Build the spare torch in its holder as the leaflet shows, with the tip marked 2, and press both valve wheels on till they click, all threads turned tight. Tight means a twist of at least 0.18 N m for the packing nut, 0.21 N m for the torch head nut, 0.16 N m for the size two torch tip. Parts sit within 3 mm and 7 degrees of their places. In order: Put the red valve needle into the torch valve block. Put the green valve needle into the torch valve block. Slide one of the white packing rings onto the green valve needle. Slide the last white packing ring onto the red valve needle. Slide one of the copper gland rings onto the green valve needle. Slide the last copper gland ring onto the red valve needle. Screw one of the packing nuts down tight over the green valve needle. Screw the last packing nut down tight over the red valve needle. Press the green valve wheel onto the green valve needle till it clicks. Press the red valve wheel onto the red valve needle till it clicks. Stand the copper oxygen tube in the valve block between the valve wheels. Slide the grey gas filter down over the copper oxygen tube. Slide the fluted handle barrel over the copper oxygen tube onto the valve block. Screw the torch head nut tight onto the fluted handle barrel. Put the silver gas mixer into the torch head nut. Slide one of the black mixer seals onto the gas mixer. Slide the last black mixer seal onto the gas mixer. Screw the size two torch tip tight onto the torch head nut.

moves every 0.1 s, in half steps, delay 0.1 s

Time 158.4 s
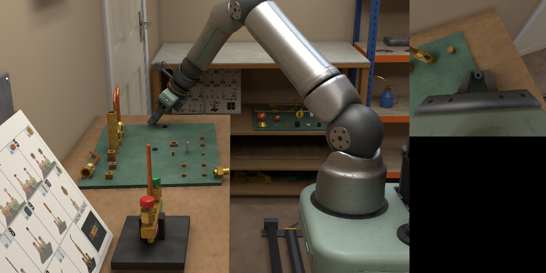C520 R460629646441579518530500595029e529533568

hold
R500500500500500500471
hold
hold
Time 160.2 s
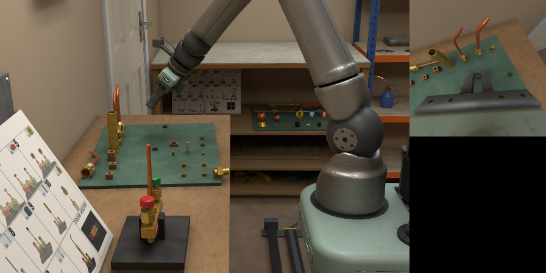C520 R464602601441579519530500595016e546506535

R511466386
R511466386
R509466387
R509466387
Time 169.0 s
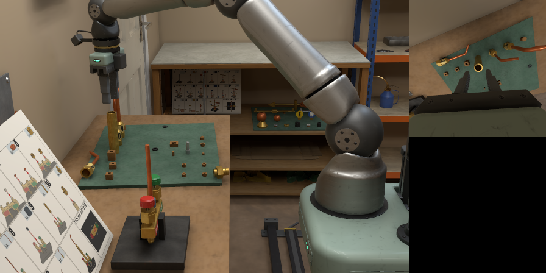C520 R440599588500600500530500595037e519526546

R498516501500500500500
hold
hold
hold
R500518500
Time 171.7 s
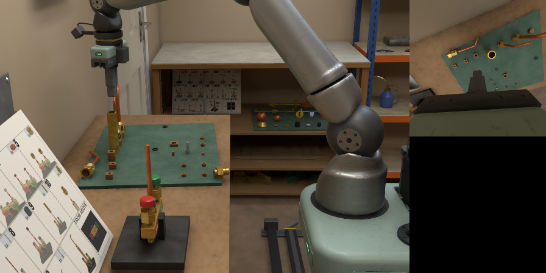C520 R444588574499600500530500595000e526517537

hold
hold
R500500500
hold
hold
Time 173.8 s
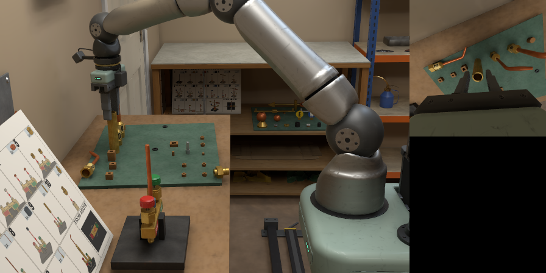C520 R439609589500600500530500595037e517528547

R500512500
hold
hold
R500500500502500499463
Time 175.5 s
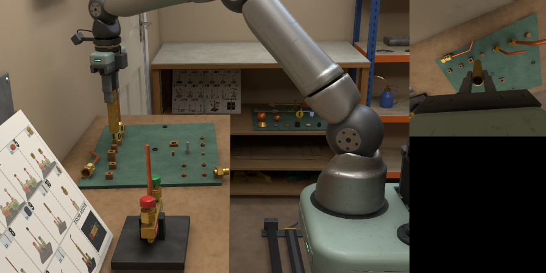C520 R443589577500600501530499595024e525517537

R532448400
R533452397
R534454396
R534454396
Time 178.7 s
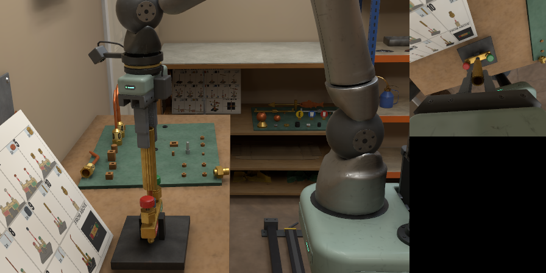C520 R474585472500600500530500595024e554500506

R501512502
hold
hold
R500498500
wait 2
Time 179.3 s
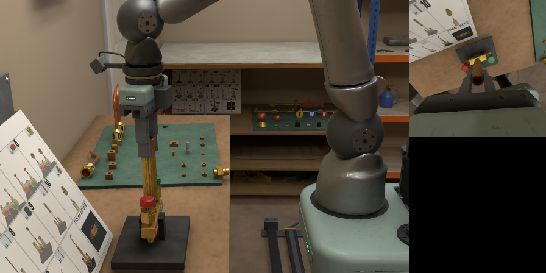C520 R474586472500600500530500595024e554500506

R500504500
R500508500
R500508500
R500508500
R500510500
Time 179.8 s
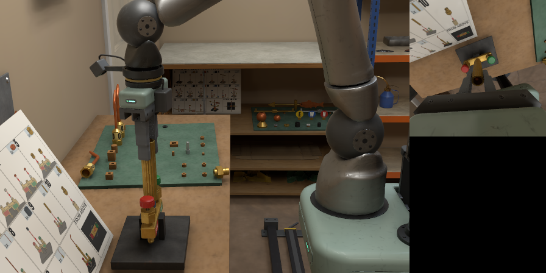C520 R474588473500600500530500595024e553500506

R500510500
R500508500
R500508500
R500510500
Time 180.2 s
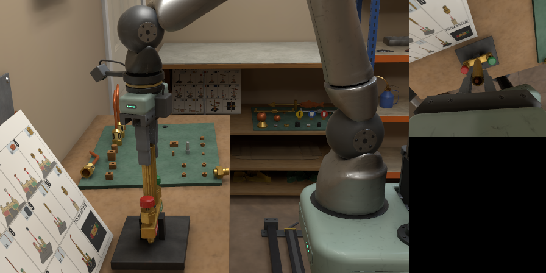C520 R474590472500600500530500595024e552500506

R500510500
R500508500
R500508500
R500510500
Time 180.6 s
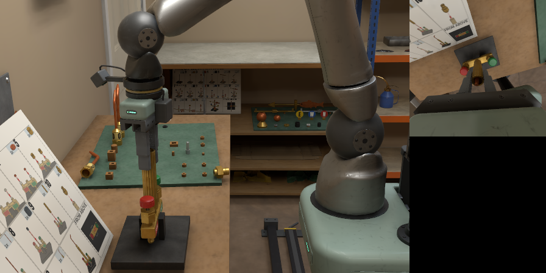C520 R474593472500600500530500595024e552501506

R500508500
R500504500
hold
hold
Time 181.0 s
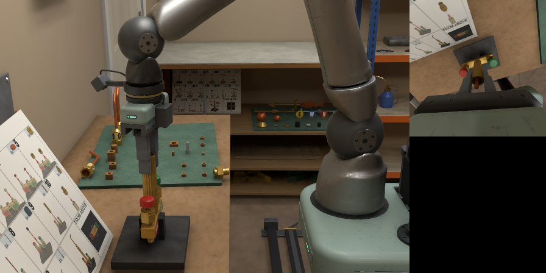C520 R474594473500600500530500595024e551501506

hold
R502500499500500500510
R502500499500500500508
hold
hold
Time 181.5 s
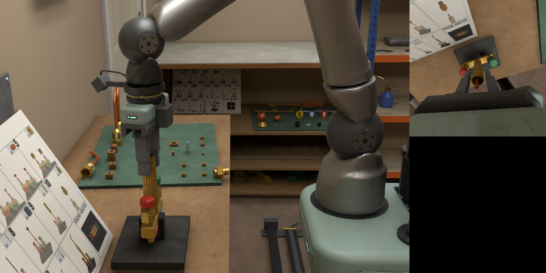C520 R475594472500600500530500595032e551501506

hold
hold
hold
hold
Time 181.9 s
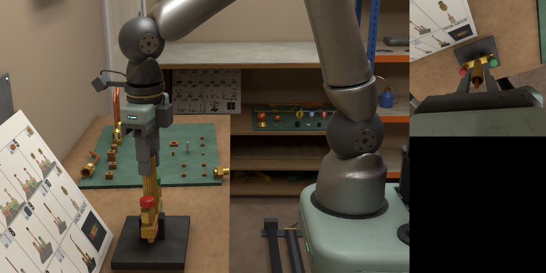C520 R475594472500600500530500595032e551501506

hold
R500480500
R500458500
R500440500
R500434500
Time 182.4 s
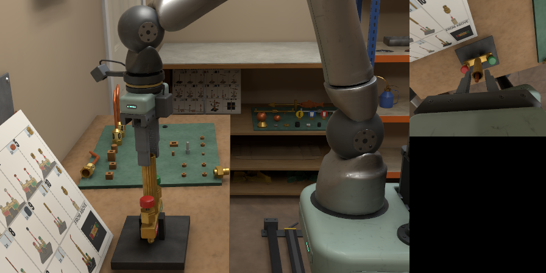C520 R475586472500600500530500595032e554500506

R500442500
R500458500
R500480500
R500494500
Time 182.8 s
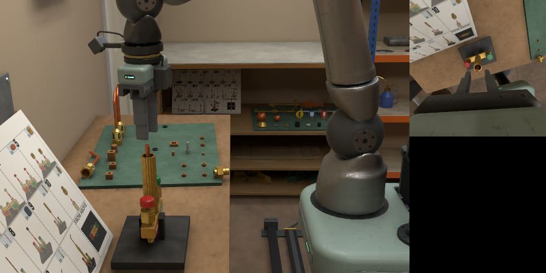C520 R475577472500600500530500595032e556499506

hold
hold
B500501500
B500510500
B500525500
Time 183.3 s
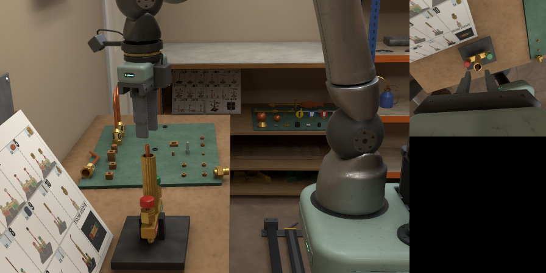C520 R475577471500600500530500595032e556499505

B500538500
B500542500
B500537500
B500523500
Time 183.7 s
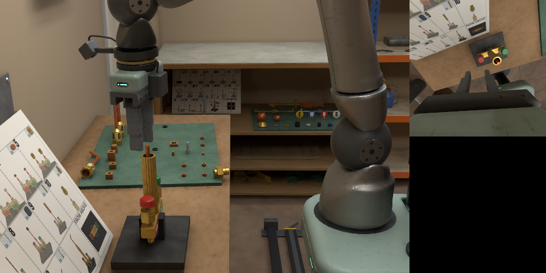C520 R473577454500600500530500595032e555499488

hold
hold
R500500503
hold
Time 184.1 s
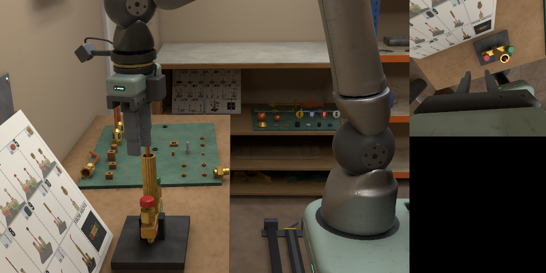C520 R473577452500600500530500595032e555499486

hold
hold
hold
R503478503
R506458513
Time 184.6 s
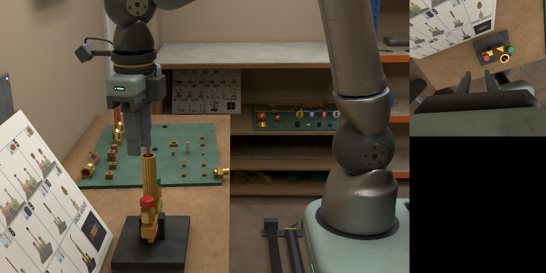C520 R473575453500600500530500595032e556499486

R519466546498496504500
R533488579495494509500
R546512596493490513500
R546532599493488516510
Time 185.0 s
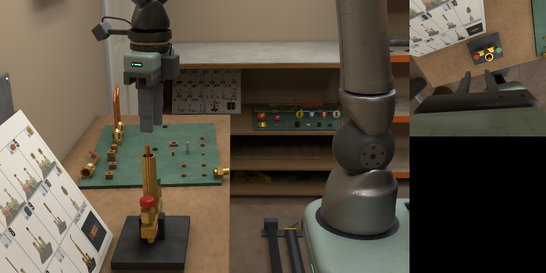C520 R480572468494600496526505597032e571497489

R546542599494488518500
R546544599493488521500
R546546599493486521500
R546546599493484521500
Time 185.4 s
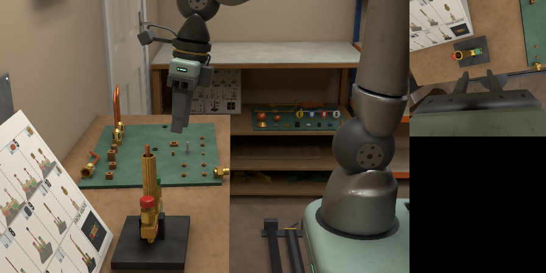C520 R491582489479597489515514598042e589497490

R545546597493484523500
R546546596494484525500
R546546596496484524500
R545546597496486524500
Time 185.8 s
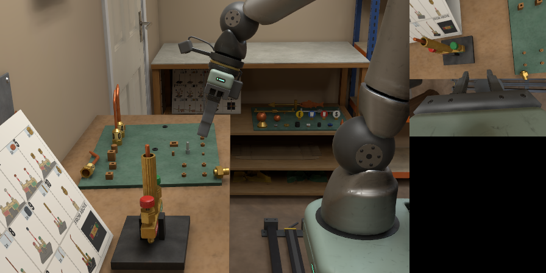C520 R502592511463591481500520598042e599499493

R545546597498486522500
R545548597499488521500
R540546591498490520500
R535544582498490517500
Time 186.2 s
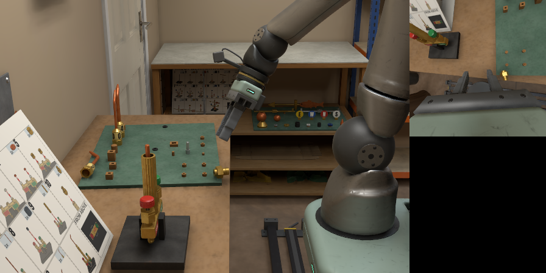C520 R512602531450583475487522597042e595499499

R527544568500492513500e373486507
R517540553502496509500e332494492
R508538545503496507500e324512498
R505538542502496506500e344528520
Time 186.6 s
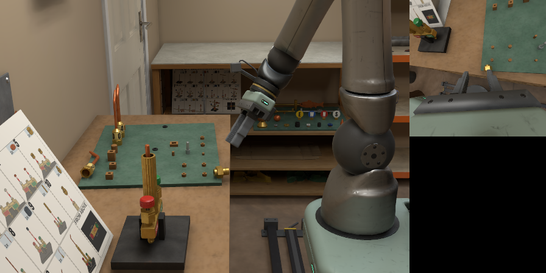C520 R516611544445579472481520596042e562498500

R495544529499498506500
R481550508
R478542495
R488522494
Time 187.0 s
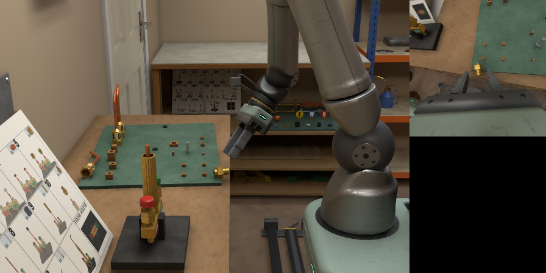C520 R513621547443577472480520596042e541505507

hold
R499500498
hold
hold
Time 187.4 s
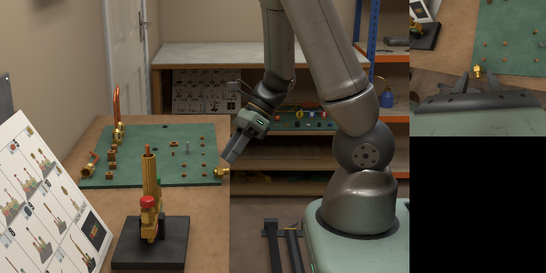C520 R513622547443577472480520596042e540505507

R500502500
R492510496500498500500
R482522491502496499500
R478528489
R480528488
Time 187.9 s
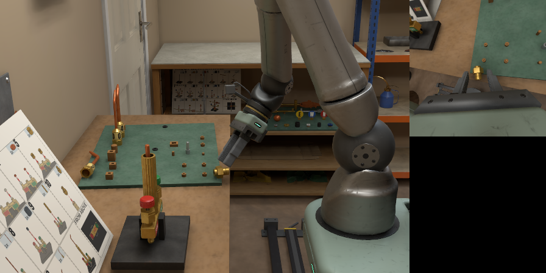C520 R510625545444578471478520596042e536508508

R487520493
hold
hold
R500500500500500500460
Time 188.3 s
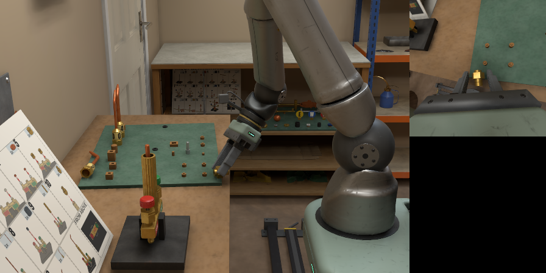C520 R508628544444578471478520596042e533509509

R500500500500500500460
R500500500500500500466
hold
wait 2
R500482500
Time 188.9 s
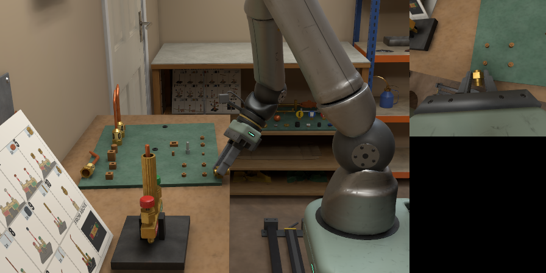C520 R508628544444578471478520596027e533509509

R499462496499502498500e540476473
R493438482491506492500e571464454
R482422465481512482500e597458448
R469424448473518473500
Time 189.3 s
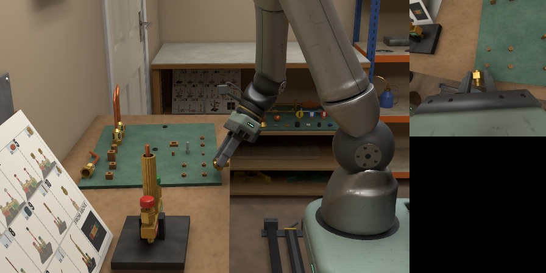C520 R506616540448579468485528595027e548502500

R453432438468524467500
R441438432463530458500
R435442432460534450500
R431446430459538446500
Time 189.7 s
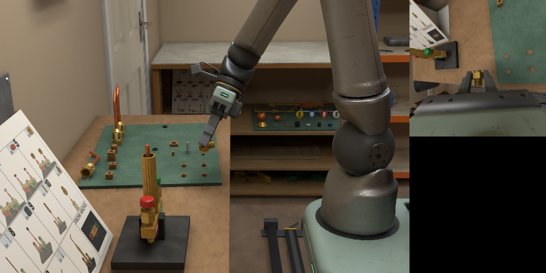C520 R493602526465583456517552584027e556499493

R435448429462538443500
R447444425465538441500e434522456
R456444420468538438500
R470440411470536437500
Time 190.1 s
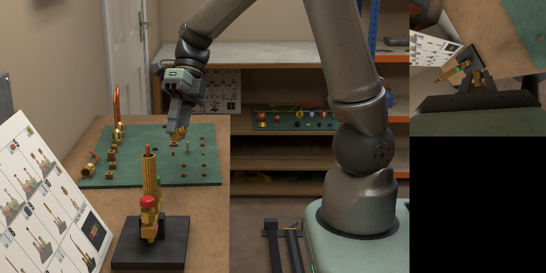C520 R481589510488580441563553558027e543503484

R482436407473534434500
R492436401477532436500
R500436398481530438500e501504469
R495448398486524444500e499506473
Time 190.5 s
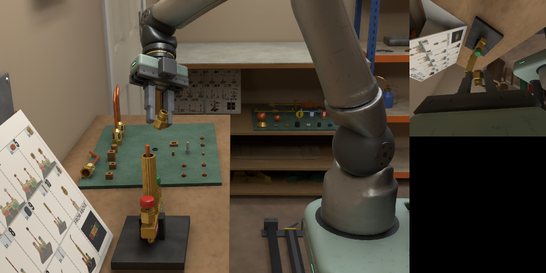C520 R478577491506570429590527534027e541505478

R482468401488518453500e493506485
R482502430492512468500e483510488
R488536466496508485500e473514486
R494538489
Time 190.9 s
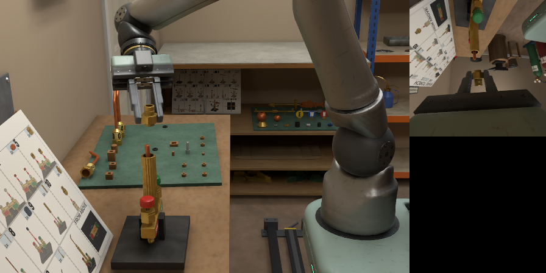C520 R475574473517562423598500522027e537507474

R499520498
hold
hold
hold
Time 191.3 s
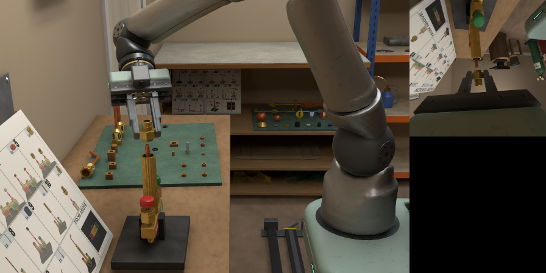C520 R475578472516561423598500521027e536507474

hold
R498504501
R500508500
R500510500499500498500
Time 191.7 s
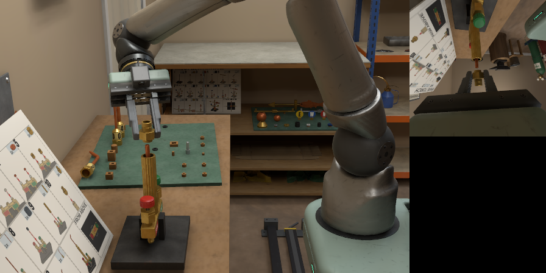C520 R475579472516561423598500521027e536508474

R500510500
R500510500
R500510500
R501510502
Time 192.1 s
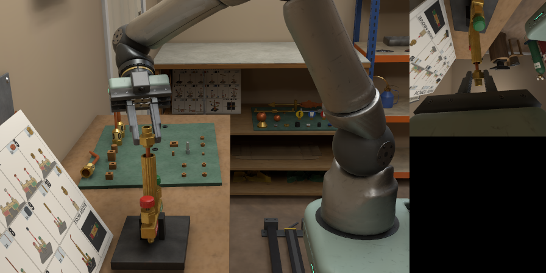C520 R475581472517561422598500521027e534509473

R500510503
R501510502
R500512500
R500510500
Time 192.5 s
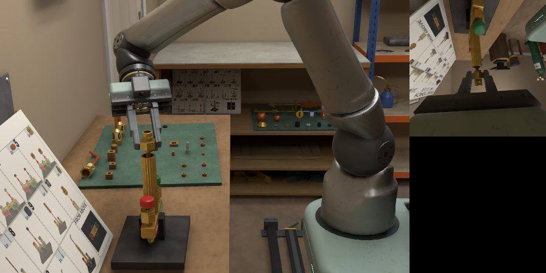C520 R475583472517561422598500521027e533509473

R498510501
R500510500
R500510500
R500506500
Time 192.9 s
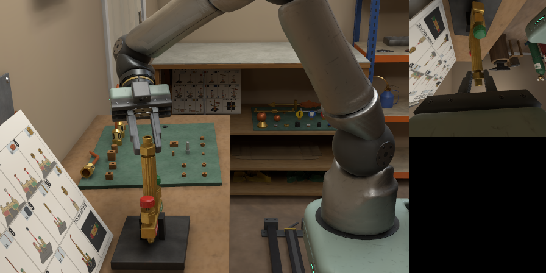C520 R475586472517561422598500521027e532510473

hold
hold
hold
R500502500500500500513
hold
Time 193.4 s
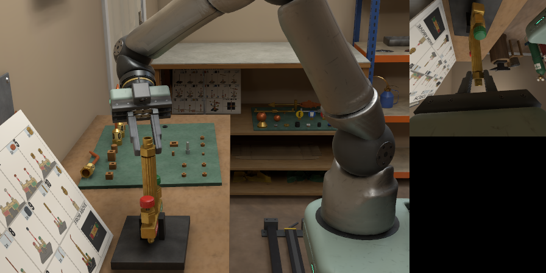C520 R475586473517561422598500521040e532510473

hold
hold
R502500499503490500500
R500498500510468502500
R499498498516446507500e479514493
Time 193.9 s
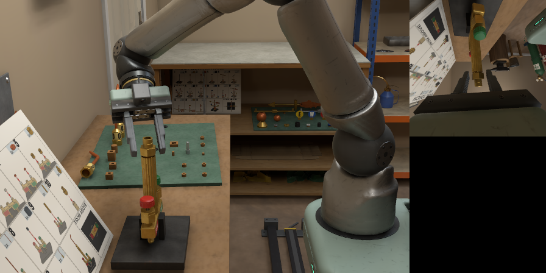C520 R475586472521562425596500527040e530511472

R499500498520430512500
R501500502521420517500
R502500499521416519500
R502498499515418522500
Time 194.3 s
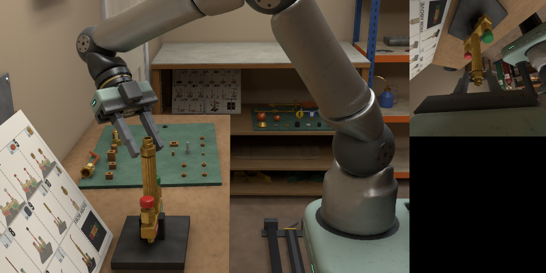C520 R475586472548575455568500574040e528514468

R500498500512418524500
R498500501508416527500
R500500500504418527500
R501500502501418527500
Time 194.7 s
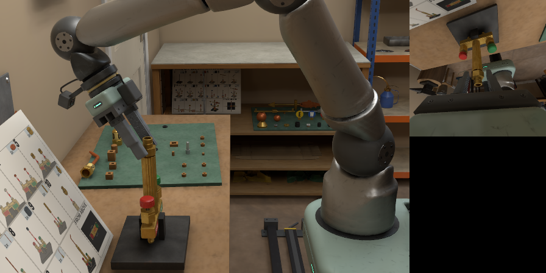C520 R475586472546589498502501600040e535510466

R501500502496416527500e560468511
R500500500490416526500
R500500500486418524500
R500500500483418521500
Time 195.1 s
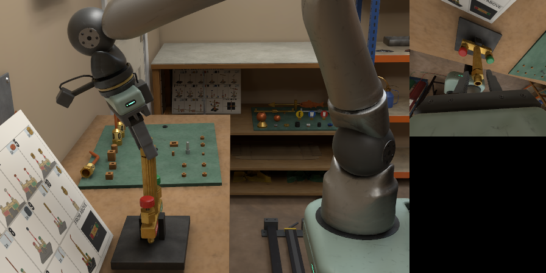C520 R475586473522596515442501581040e548503471

R499500498481418518500
R500500500477418516500
R500500500474416513500
R500500500478416508500
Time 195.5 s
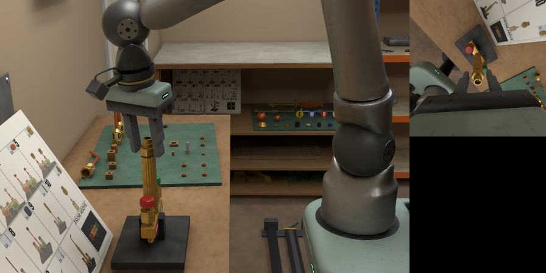C520 R475586472502600506405500530040e558499482

R499500498487414503500
R500500500494412499500
R500500500499412498500
R500500500500418500500
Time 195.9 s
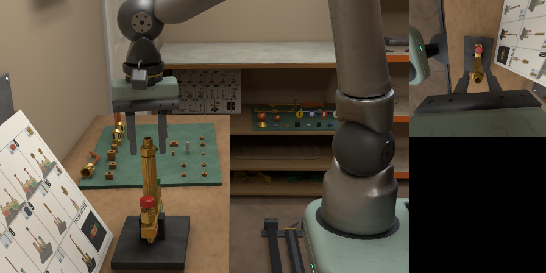C520 R475586472500600500404500473040e560498484

R500500500500430500500
R500500500500450500500
R499500498500474500500
R500500500
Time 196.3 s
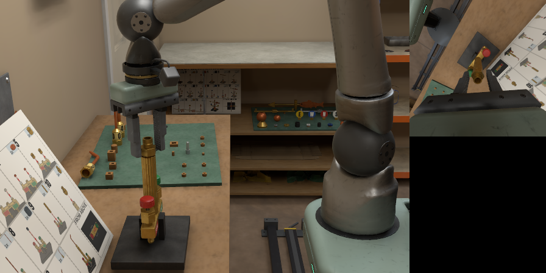C520 R475586472500600500426500433040e559498484

hold
hold
R500500500500548500460
R500500500500596500500
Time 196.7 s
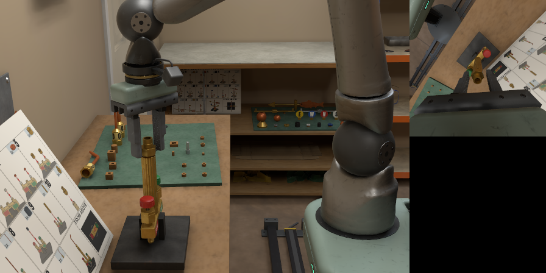C520 R475586472500600500418500443028e559498484

R500500500500610500500
R500500500500610500500
R500500500500612500500e502502490
R500500500500612500500
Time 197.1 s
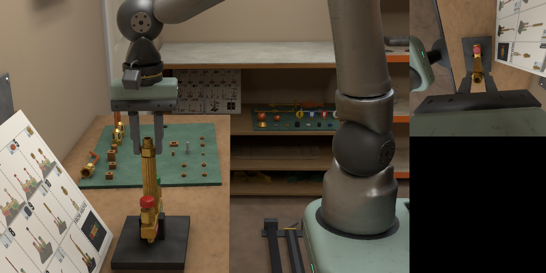C520 R475586472500600500403500524027e560499483

R500500500500610500500
R500500500500610500500
R500500500500612500500
R500500500500612500500
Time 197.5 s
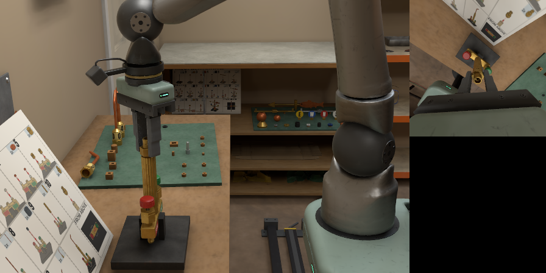C520 R475586472500600500454500589027e560499483

R500500500500612500500
R500500500500612500500
R500500500500610500500
R500500500500610500500
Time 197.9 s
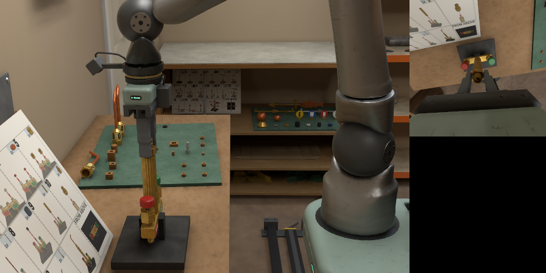C520 R475586472500600500536500593027e560499482

R500500500500612500500e501500489
R500500500500612500500
R500500500500612500500
R500500500500610500500
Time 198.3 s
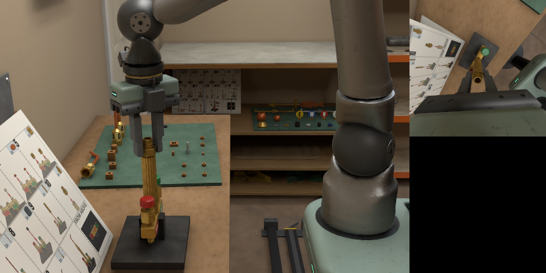C520 R475586472500600500597500525027e560499480

R500500500500610500500
R500500500500612500500
R500500500500612500500
R500500500500612500500
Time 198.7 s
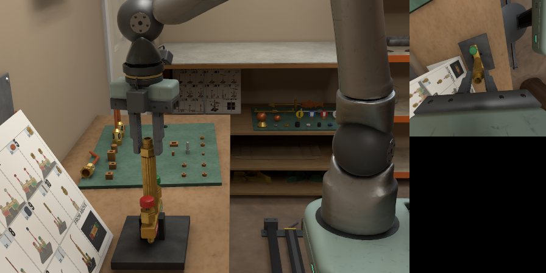C520 R475586472500600500588500453027e560499479

R500500500500610500500e502502486
R500500500500602500500
R500500500500564500500
R500500500500522500500
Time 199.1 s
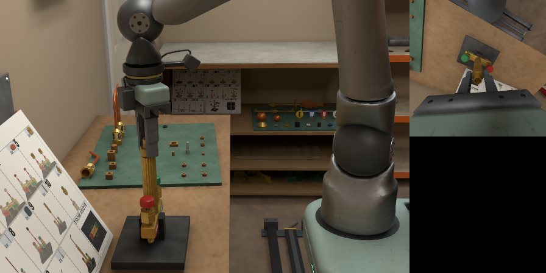C520 R475586472500600500538500407027e560499477

hold
hold
R500500500500450500510
R500500500500400500508
